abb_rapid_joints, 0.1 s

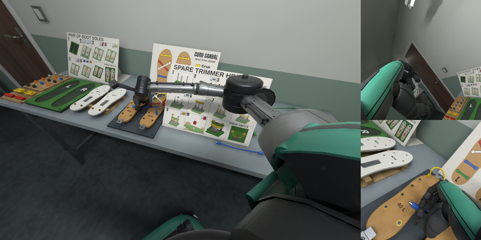R joints 87 35 -91 83 45 -60 89, 662 -119 50, 14 24 -96, 92 -38 4, 0, tips 17 38 107, 19 52 108, 7 45 62, -10 43 56, -22 42 51. L joints 99 46 -26 115 44 -96 36, 476 232 586, 76 0 -66, -66 0 -76, 15, tips 17 -25 107, 17 -68 108, 7 -43 75, -10 -40 66, -21 -39 60. Torso joints 251. Base. Head -30 38. Camera 125 -44 458, 60 -40 -70, -50 -86 6
T_ROB_R: MoveAbsJ [86.9,34.8,-90.8,83.0,45.2,-60.1,88.9], vmax, fine, tool0;
T_ROB_R: g_MoveTo 0.0;
T_ROB_R: Set_thumb [17.0,37.7,106.7];
T_ROB_R: Set_index [19.0,52.2,108.4];
T_ROB_R: Set_middle [6.8,45.2,62.3];
T_ROB_R: Set_ring [-10.5,43.3,55.5];
T_ROB_R: Set_little [-22.1,42.0,50.7];
T_ROB_L: MoveAbsJ [99.3,45.8,-25.9,115.3,43.9,-96.3,35.7], vmax, fine, tool0;
T_ROB_L: g_MoveTo 15.2;
T_ROB_L: Set_thumb [17.1,-25.5,106.6];
T_ROB_L: Set_index [17.2,-68.1,107.7];
T_ROB_L: Set_middle [6.5,-43.3,74.5];
T_ROB_L: Set_ring [-9.9,-40.1,66.1];
T_ROB_L: Set_little [-21.4,-39.5,59.5];
Set_torso [251.2];
Set_base [0.0,0.0,0.0];
Set_head [-30.4,38.3];

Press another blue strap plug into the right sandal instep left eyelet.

T_ROB_R: MoveAbsJ [87.2,33.1,-90.9,82.2,44.8,-62.8,90.5], vmax, fine, tool0;
T_ROB_R: Set_thumb [19.0,46.8,101.2];
T_ROB_R: Set_index [21.0,43.2,102.3];
T_ROB_R: Set_middle [6.9,44.5,62.1];
T_ROB_R: Set_ring [-10.7,43.6,55.3];
T_ROB_R: Set_little [-21.5,41.4,50.3];
T_ROB_L: g_MoveTo 15.3;
T_ROB_L: Set_thumb [16.8,-25.3,106.6];
T_ROB_L: Set_index [16.7,-68.1,107.6];
T_ROB_L: Set_middle [6.5,-43.3,74.6];
T_ROB_L: Set_ring [-10.0,-40.3,65.6];
T_ROB_L: Set_little [-21.2,-39.5,59.6];
Set_base [0.0,0.1,0.0];
